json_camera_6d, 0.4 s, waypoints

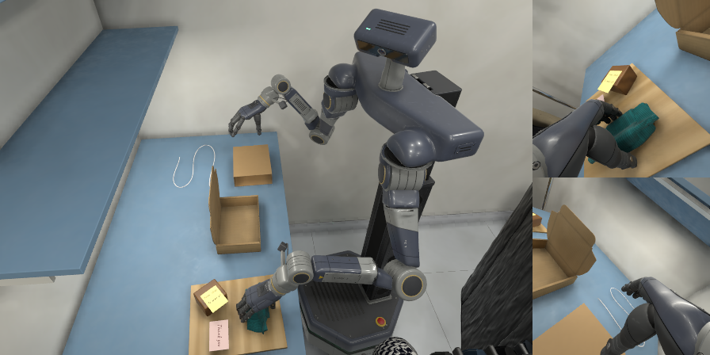R -81 -181 1411, -20 79 58, -90 9 -43, 96, tips 15 -12 123, 21 106 124, 4 106 125, -13 107 122, -28 104 102. L -20 396 1059, 3 75 67, 99 -11 8, 76, tips 14 -7 127, 21 -98 126, 4 -98 126, -12 -99 122, -28 -100 104. Base. Camera 1026, -3 -74 -67
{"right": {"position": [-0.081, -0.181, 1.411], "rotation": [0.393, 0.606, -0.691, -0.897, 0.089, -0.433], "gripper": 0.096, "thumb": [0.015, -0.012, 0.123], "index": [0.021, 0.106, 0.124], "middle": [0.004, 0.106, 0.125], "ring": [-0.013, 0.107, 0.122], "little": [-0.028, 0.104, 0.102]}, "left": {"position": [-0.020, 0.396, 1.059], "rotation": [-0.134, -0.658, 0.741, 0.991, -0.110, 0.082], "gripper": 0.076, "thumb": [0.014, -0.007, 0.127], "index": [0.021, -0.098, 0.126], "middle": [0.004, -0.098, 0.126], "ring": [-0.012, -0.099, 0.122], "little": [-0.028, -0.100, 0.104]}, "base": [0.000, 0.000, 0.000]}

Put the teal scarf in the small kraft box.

{"right": {"position": [-0.081, -0.181, 1.410], "rotation": [0.393, 0.607, -0.691, -0.897, 0.089, -0.433], "gripper": 0.096, "thumb": [0.015, -0.012, 0.123], "index": [0.021, 0.106, 0.124], "middle": [0.004, 0.106, 0.125], "ring": [-0.013, 0.107, 0.122], "little": [-0.028, 0.104, 0.102]}, "left": {"position": [-0.015, 0.395, 1.059], "rotation": [-0.135, -0.657, 0.741, 0.990, -0.113, 0.080], "gripper": 0.045, "thumb": [0.014, -0.018, 0.126], "index": [0.021, -0.085, 0.128], "middle": [0.004, -0.089, 0.126], "ring": [-0.012, -0.095, 0.122], "little": [-0.028, -0.093, 0.107]}, "base": [0.000, 0.000, 0.000]}
